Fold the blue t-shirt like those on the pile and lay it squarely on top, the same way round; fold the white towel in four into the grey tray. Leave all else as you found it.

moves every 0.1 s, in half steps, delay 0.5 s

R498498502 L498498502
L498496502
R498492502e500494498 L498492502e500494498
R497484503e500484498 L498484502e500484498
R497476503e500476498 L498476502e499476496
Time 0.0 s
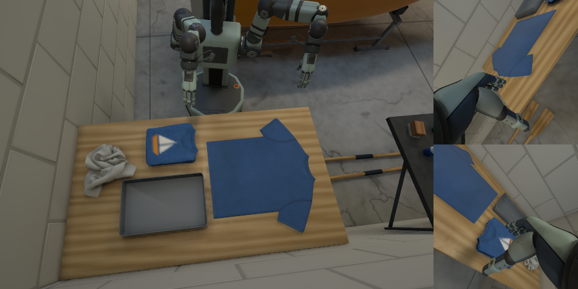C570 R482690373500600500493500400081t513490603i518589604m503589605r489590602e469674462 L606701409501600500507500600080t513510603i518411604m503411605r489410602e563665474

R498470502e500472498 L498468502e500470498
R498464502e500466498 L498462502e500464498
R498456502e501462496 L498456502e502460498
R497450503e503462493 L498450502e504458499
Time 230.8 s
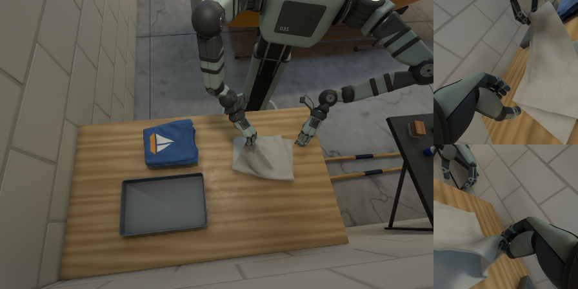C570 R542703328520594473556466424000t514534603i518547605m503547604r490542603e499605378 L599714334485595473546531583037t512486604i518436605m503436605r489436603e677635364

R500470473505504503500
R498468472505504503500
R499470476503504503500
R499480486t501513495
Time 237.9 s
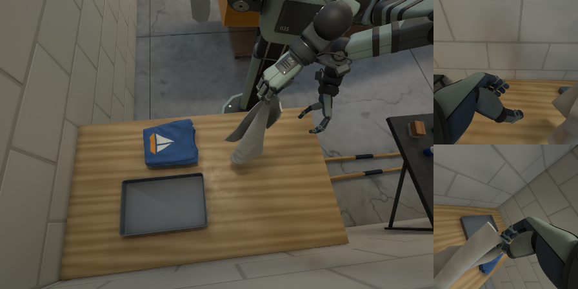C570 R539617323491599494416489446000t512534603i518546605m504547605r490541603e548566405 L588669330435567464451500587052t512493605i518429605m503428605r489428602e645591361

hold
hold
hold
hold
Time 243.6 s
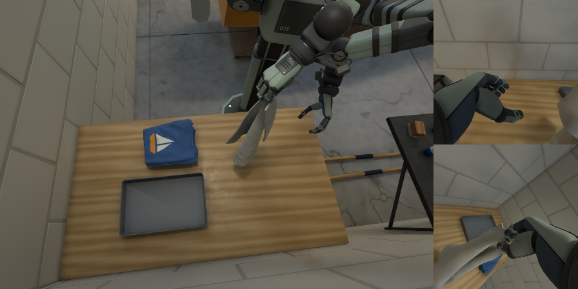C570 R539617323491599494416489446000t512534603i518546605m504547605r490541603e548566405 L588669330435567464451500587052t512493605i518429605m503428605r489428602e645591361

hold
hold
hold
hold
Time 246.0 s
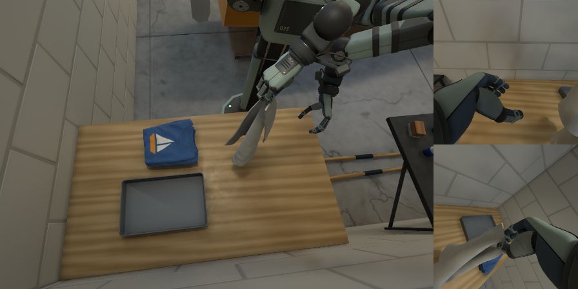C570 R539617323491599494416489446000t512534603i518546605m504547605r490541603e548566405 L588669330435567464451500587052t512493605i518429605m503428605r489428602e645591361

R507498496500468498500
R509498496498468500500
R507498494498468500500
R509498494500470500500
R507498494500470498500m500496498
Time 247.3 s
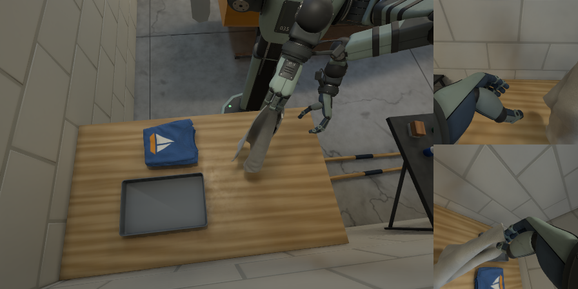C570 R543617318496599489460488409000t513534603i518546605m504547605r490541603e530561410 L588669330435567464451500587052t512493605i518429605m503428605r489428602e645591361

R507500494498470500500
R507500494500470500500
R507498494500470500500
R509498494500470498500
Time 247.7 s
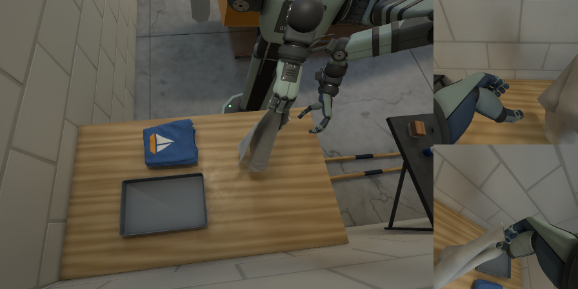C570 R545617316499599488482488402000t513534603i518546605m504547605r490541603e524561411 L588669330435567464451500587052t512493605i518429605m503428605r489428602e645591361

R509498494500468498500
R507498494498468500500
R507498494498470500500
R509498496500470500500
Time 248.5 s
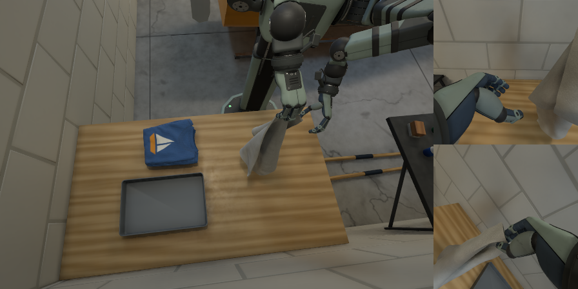C570 R549617312504599488526487404000t513534603i518547605m504547604r490541603e512564408 L588669330435567464451500587052t512493605i518429605m503428605r489428602e645591361

R509498494498470498500
R509498494500470500500
R509498494500470500500
R509498496500470500500
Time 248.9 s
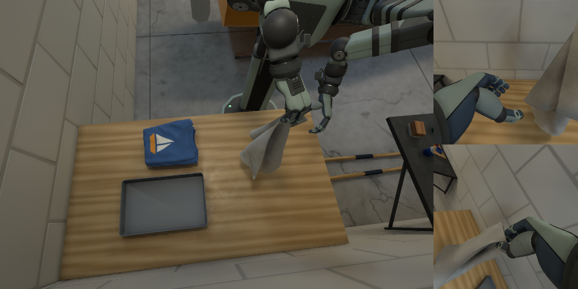C570 R551617311506599489548487413000t514534603i518547605m504546604r490541603e509567405 L588669330435567464451500587052t512493605i518429605m503428605r489428602e645591361

R506498499500482500500
hold
hold
hold
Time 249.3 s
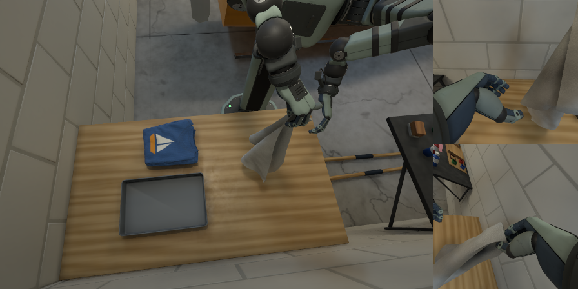C570 R553617309509599490566487426000t514534603i518547605m504546604r490541603e507570400 L588669330435567464451500587052t512493605i518429605m503428605r489428602e645591361

hold
hold
R502498502
hold
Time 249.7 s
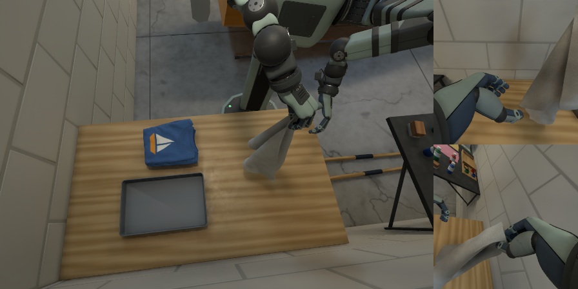C570 R554617308510599491574487434000t514534603i518547605m504546604r490541603e507573397 L588669330435567464451500587052t512493605i518429605m503428605r489428602e645591361

R502498502500498500500
hold
hold
hold
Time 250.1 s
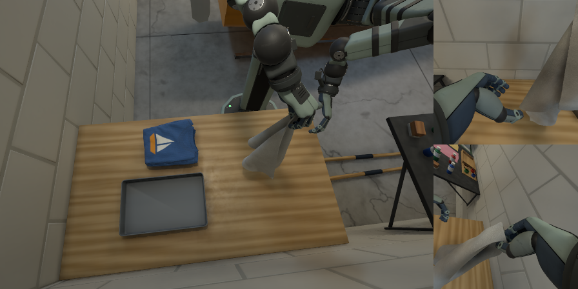C570 R554617308510599491573487433000t514534603i518547605m504546604r490541603e507573397 L588669330435567464451500587052t512493605i518429605m503428605r489428602e645591361

hold
hold
hold
hold
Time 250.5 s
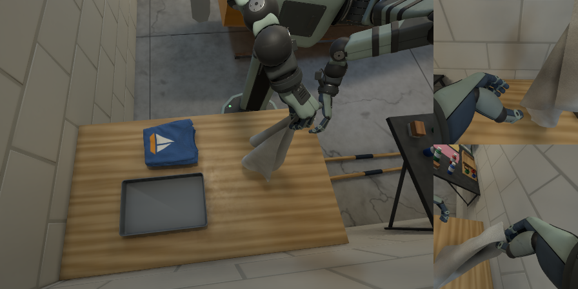C570 R554617308510599491574487434000t514534603i518547605m504546604r490541603e508573396 L588669330435567464451500587052t512493605i518429605m503428605r489428602e645591361

hold
hold
hold
hold
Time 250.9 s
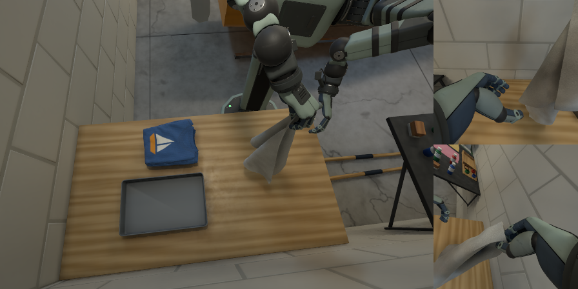C570 R554617308510599491574487434000t514534603i518547605m504546604r490541603e508573396 L588669330435567464451500587052t512493605i518429605m503428605r489428602e645591361

hold
hold
hold
hold
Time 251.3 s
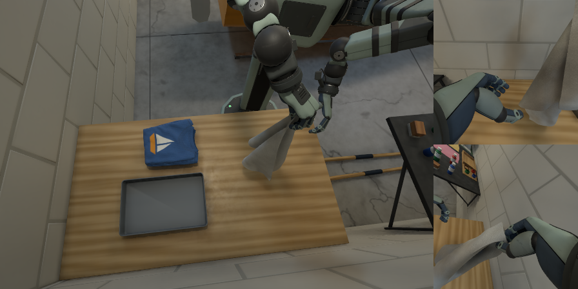C570 R554617308510599491574487434000t514534603i518547605m504546604r490541603e508573396 L588669330435567464451500587052t512493605i518429605m503428605r489428602e645591361

hold
hold
hold
hold
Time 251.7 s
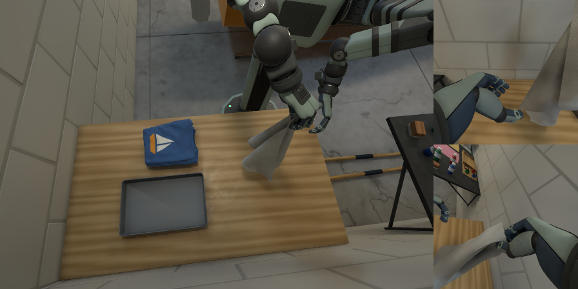C570 R554617308510599491574487434000t514534603i518547605m504546604r490541603e508573396 L588669330435567464451500587052t512493605i518429605m503428605r489428602e645591361

hold
hold
hold
hold
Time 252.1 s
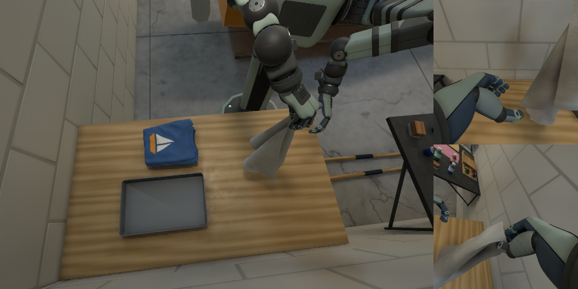C570 R554617308510599491574487434000t514534603i518547605m504546604r490541603e508573396 L588669330435567464451500587052t512493605i518429605m503428605r489428602e645591361

hold
hold
hold
hold
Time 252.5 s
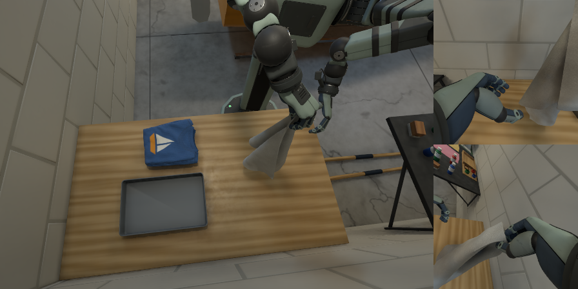C570 R554617308510599491574487434000t514534603i518547605m504546604r490541603e508573396 L588669330435567464451500587052t512493605i518429605m503428605r489428602e645591361

hold
hold
hold
hold
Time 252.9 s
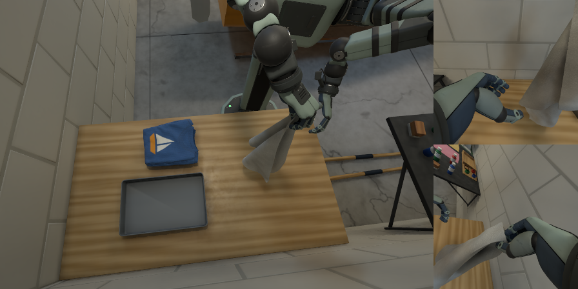C570 R554617308510599491574487434000t514534603i518547605m504546604r490541603e508573396 L588669330435567464451500587052t512493605i518429605m503428605r489428602e645591361

hold
hold
hold
hold
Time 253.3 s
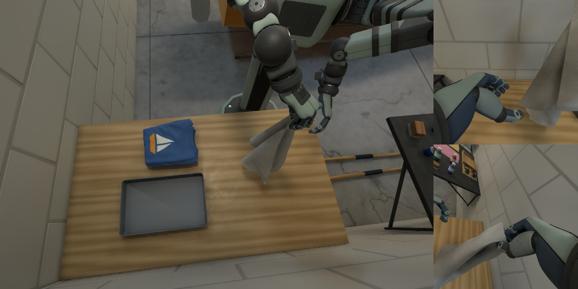C570 R554617308510599491574487434000t514534603i518547605m504546604r490541603e508573396 L588669330435567464451500587052t512493605i518429605m503428605r489428602e645591361

hold
hold
hold
hold
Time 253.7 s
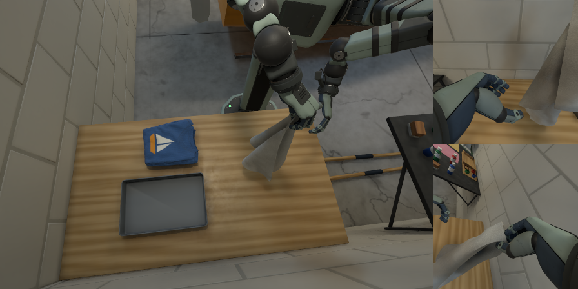C570 R554617308510599491574487434000t514534603i518547605m504546604r490541603e508573396 L588669330435567464451500587052t512493605i518429605m503428605r489428602e645591361

hold
hold
hold
hold
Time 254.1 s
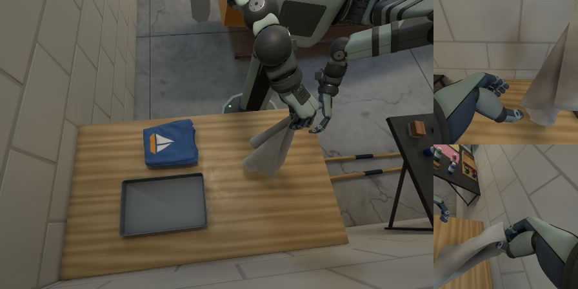C570 R554617308510599491574487434000t514534603i518547605m504546604r490541603e508573396 L588669330435567464451500587052t512493605i518429605m503428605r489428602e645591361

hold
hold
hold
hold
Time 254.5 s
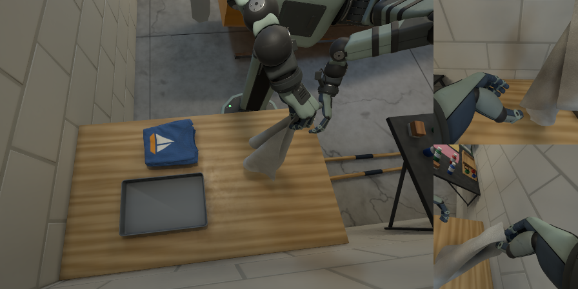C570 R554617308510599491574487434000t514534603i518547605m504546604r490541603e508573396 L588669330435567464451500587052t512493605i518429605m503428605r489428602e645591361

hold
hold
hold
hold
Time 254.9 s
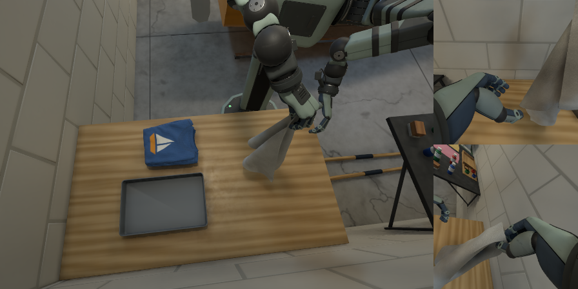C570 R554617308510599491574487434000t514534603i518547605m504546604r490541603e508573396 L588669330435567464451500587052t512493605i518429605m503428605r489428602e645591361

hold
hold
hold
hold
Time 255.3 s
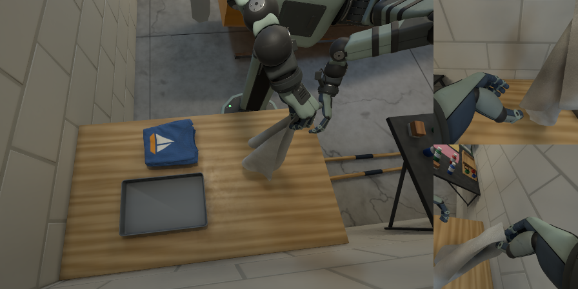C570 R554617308510599491574487434000t514534603i518547605m504546604r490541603e508573396 L588669330435567464451500587052t512493605i518429605m503428605r489428602e645591361

hold
hold
hold
hold
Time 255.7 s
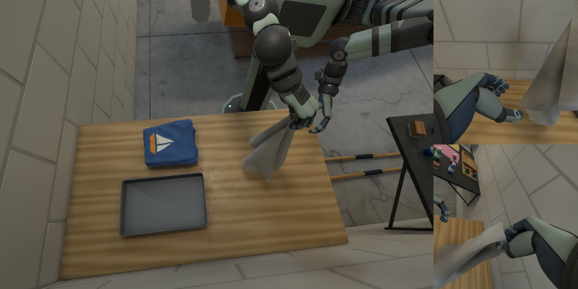C570 R554617308510599491574487434000t514534603i518547605m504546604r490541603e508573396 L588669330435567464451500587052t512493605i518429605m503428605r489428602e645591361

hold
hold
hold
hold
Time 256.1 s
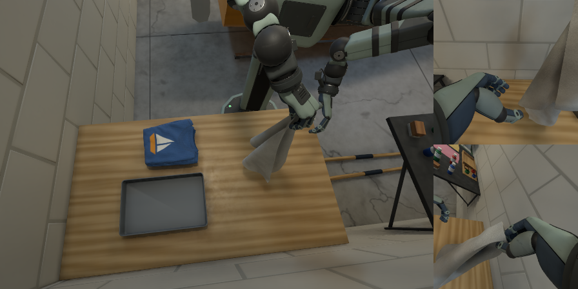C570 R554617308510599491574487434000t514534603i518547605m504546604r490541603e508573396 L588669330435567464451500587052t512493605i518429605m503428605r489428602e645591361

hold
hold
hold
hold
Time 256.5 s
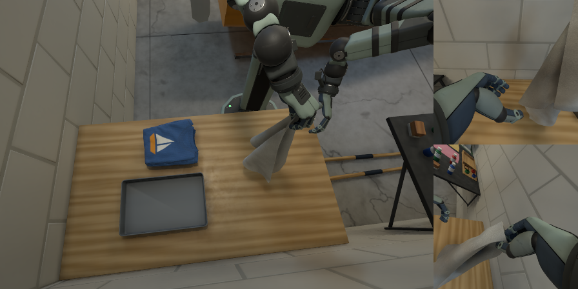C570 R554617308510599491574487434000t514534603i518547605m504546604r490541603e508573396 L588669330435567464451500587052t512493605i518429605m503428605r489428602e645591361

hold
hold
hold
hold
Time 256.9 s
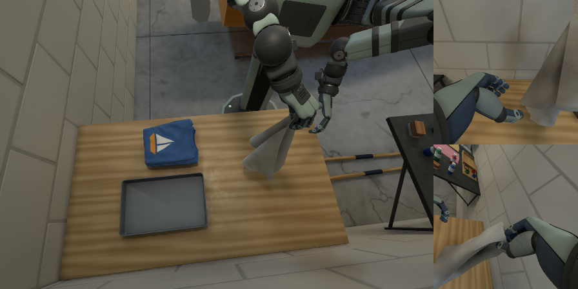C570 R554617308510599491574487434000t514534603i518547605m504546604r490541603e508573396 L588669330435567464451500587052t512493605i518429605m503428605r489428602e645591361

hold
hold
hold
hold
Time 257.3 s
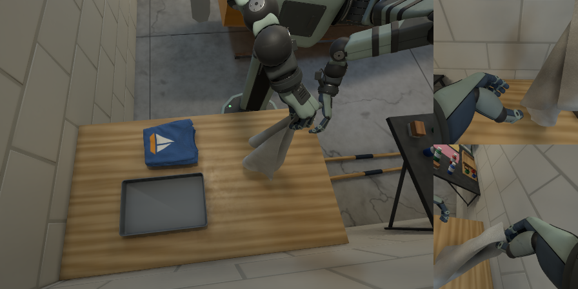C570 R554617308510599491574487434000t514534603i518547605m504546604r490541603e508573396 L588669330435567464451500587052t512493605i518429605m503428605r489428602e645591361

hold
hold
hold
hold
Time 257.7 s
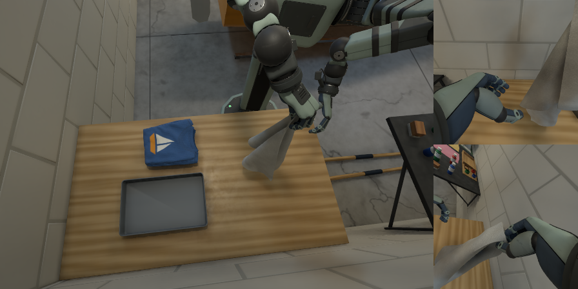C570 R554617308510599491574487434000t514534603i518547605m504546604r490541603e508573396 L588669330435567464451500587052t512493605i518429605m503428605r489428602e645591361

hold
hold
hold
hold
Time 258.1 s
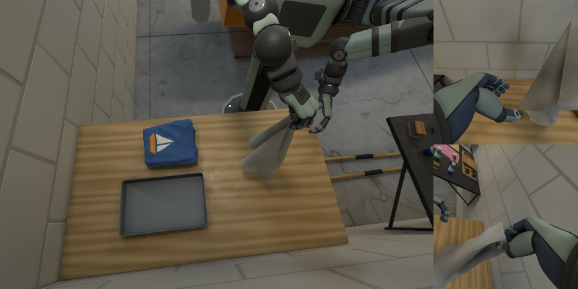C570 R554617308510599491574487434000t514534603i518547605m504546604r490541603e508573396 L588669330435567464451500587052t512493605i518429605m503428605r489428602e645591361

hold
hold
hold
hold
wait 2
